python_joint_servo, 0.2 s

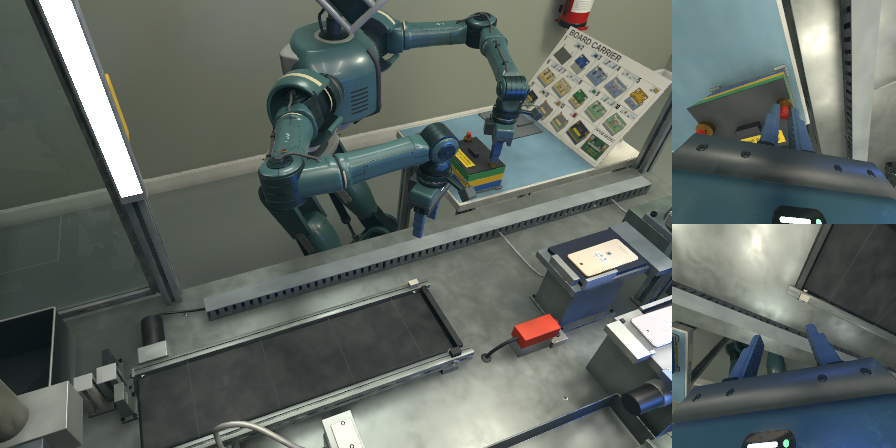R joints 110 69 -100 113 -80 96 51, 400 -323 160, 0 -1 -100, -14 -99 1, 60. L joints 96 27 -98 92 95 -84 -100, 479 90 89, 0 -1 -100, 26 -97 1, 13. Torso joints 345. Base. Camera 555 -1099 894, -31 65 -69, 90 43 -1
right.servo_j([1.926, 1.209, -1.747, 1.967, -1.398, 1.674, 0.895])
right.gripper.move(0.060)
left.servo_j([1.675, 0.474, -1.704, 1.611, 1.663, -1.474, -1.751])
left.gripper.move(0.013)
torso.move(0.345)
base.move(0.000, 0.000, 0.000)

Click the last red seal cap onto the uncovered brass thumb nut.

right.servo_j([1.927, 1.207, -1.746, 1.964, -1.396, 1.676, 0.895])
left.servo_j([1.674, 0.473, -1.706, 1.610, 1.662, -1.473, -1.752])
left.gripper.move(0.000)
